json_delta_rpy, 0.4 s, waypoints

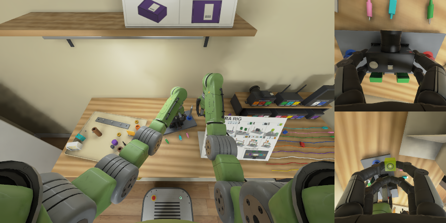R 573 -220 1011, 0 0 -100, -99 -13 0, 17, tips 18 -16 146, 18 17 146, -18 5 141, -18 -5 141. L 585 -62 915, 0 1 -100, -30 95 1, 93, tips 19 55 147, 18 -55 147, -18 -55 147, -18 54 147. Base. Head 0 52. Camera 111 -1 1625, 61 0 -79, 0 -100 0

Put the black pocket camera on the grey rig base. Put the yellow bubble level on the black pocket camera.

{"right": {"position": {"x": -0.2, "y": 0.3, "z": 0.2}, "grip": 0.02, "thumb": {"thumb_x": -0.4, "thumb_y": 32.1, "thumb_z": -18.0}, "index": {"index_x": 2.0, "index_y": -46.0, "index_z": -32.0}, "middle": {"middle_x": 0.0, "middle_y": -31.4, "middle_z": -22.1}, "ring": {"ring_x": 0.0, "ring_y": 31.6, "ring_z": -22.8}}, "left": {"position": {"x": -0.7, "y": -0.7, "z": -0.9}, "rotation": {"roll": 0.0, "pitch": 0.1, "yaw": 0.0}, "grip": 0.76, "thumb": {"thumb_x": 0.0, "thumb_y": 1.6, "thumb_z": 0.1}, "index": {"index_x": 0.0, "index_y": -1.4, "index_z": 0.1}, "middle": {"middle_x": 0.0, "middle_y": -1.4, "middle_z": 0.1}, "ring": {"ring_x": 0.0, "ring_y": 1.6, "ring_z": 0.1}}, "base": {"forward": 0.2, "left": -0.1, "turn_left": 0.0}}
